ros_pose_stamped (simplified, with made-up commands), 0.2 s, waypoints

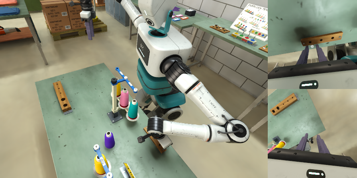R 409 -309 1048, 0 0 -100, -34 -94 0, 40. L 108 386 755, -39 -10 -91, 25 -97 0, 34. Base. Camera 402 678 1499, -23 -68 -70, -96 26 6
right_pose: {position: {x: 0.4086, y: -0.3094, z: 1.0482}, orientation: {x: -0.985, y: 0.173, z: 0.001, w: 0.001}}
right_gripper: {position: 0.0404}
left_pose: {position: {x: 0.1077, y: 0.3859, z: 0.7554}, orientation: {x: 0.971, y: 0.123, z: -0.205, w: 0.025}}
left_gripper: {position: 0.0337}
base: {forward: 0.0000, left: 0.0000, turn_left: 0.000}

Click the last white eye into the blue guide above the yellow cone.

right_pose: {position: {x: 0.4086, y: -0.3094, z: 1.0481}, orientation: {x: -0.985, y: 0.173, z: 0.001, w: 0.001}}
left_pose: {position: {x: 0.1079, y: 0.3858, z: 0.7555}, orientation: {x: 0.971, y: 0.123, z: -0.206, w: 0.025}}
left_gripper: {position: 0.0000}
